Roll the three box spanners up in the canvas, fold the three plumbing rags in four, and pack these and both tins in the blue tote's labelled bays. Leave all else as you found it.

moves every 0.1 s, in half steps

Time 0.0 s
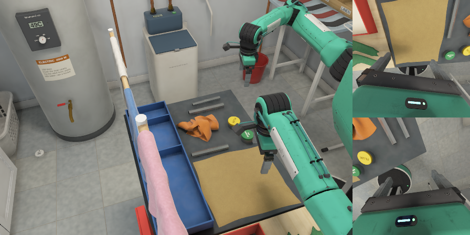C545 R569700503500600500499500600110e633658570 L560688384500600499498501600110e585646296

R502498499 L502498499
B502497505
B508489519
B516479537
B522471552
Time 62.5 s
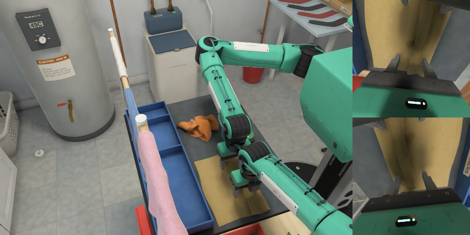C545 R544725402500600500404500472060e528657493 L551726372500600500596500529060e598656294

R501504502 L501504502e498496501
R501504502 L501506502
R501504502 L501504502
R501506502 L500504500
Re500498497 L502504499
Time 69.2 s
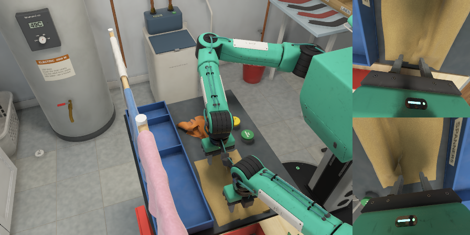C545 R530725408500600500404500472044e529657500 L544726359500600500596500529044e603657290

R497508513 L504508489
R497508513 L504508489
R499508511 L505510491
R498508510 L502508490
R492508509 L498506488
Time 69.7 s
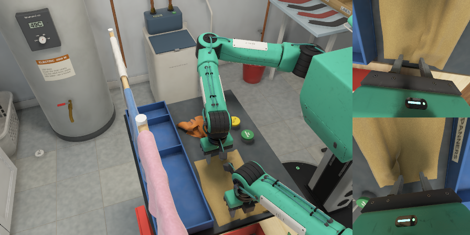C545 R529728411500600500404500471044e529658502 L544729356500600500596500529044e605658288

R488504504 L492502491
R487502500 L489502493
R486500498 L488500494
R486500498 L488500494
R486500498 L489500496
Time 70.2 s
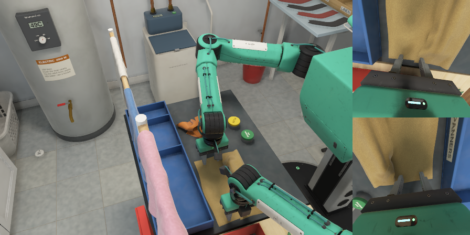C545 R525728411500600500404500472044e529659503 L541730354500600500596500529044e605659288

R486500498 L489500496
R490498500 L490498498
R493498501 L493498498
hold
hold
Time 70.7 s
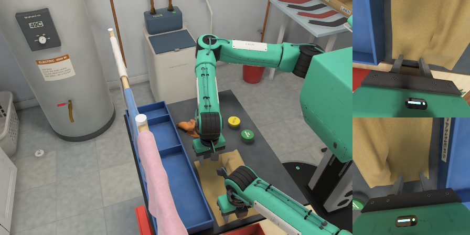C545 R523729410500600500404500472044e529660502 L539730353500600500596500529044e604659289

hold
R501492502500500500503
R500484500500500500507
R498476501
R500470503498500501504
R503468503e503480500
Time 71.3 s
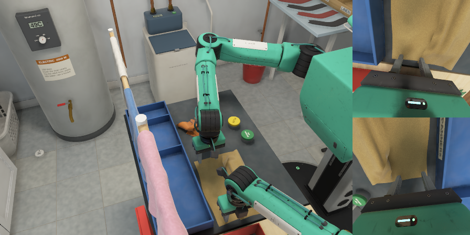C545 R522724410500600500404500472055e529658503 L539730353500600500596500529044e604659289

R507470502500500500503 Le498496501
R515478503
R525490506500500500503
R531496506
R532496505500500500503 L500498500
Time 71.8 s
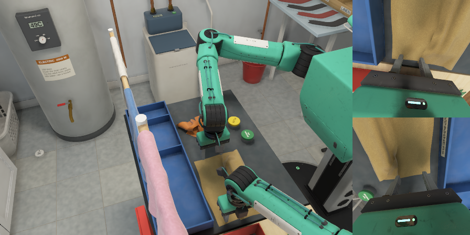C545 R527720411500600500404500472061e529654504 L539730353500600500596500529044e604659289

R533496506
R532496508500500500503
R532498508
R532498505
R529502505
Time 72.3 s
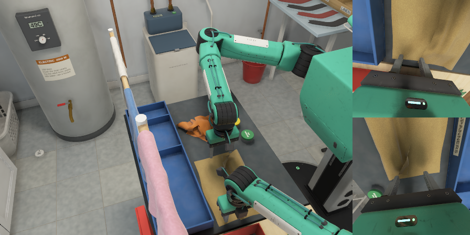C545 R535720413499600500404499472067e530654505 L539730353500600500596500529044e604659289

R527508504
R517518505
R505526503500500500503
R496528501
R489524499
